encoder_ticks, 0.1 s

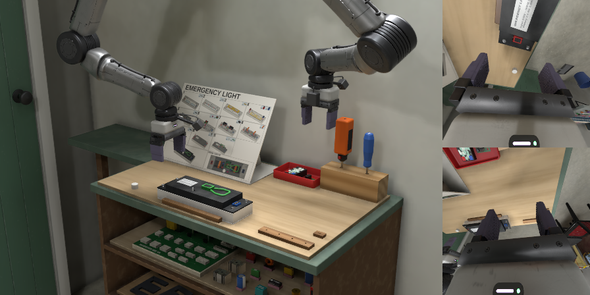R joints 6 50 -53 116 34 -78 60, 281 -261 252, 0 0 -100, -9 -100 0, 68. L joints -3 35 -81 108 2 -73 -8, 71 125 152, 0 0 -100, -100 -1 0, 94. Torso joints 738. Base. Camera -1215 -943 737, 78 53 -33, 56 -83 -1
2120,2620,1440,3366,2434,1165,2729,68,2009,2446,1132,3274,2073,1223,1961,94,738,0,0,2048

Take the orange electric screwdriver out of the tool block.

2149,2632,1458,3328,2480,1179,2684,68,2009,2446,1132,3274,2074,1222,1961,94,738,0,0,2048
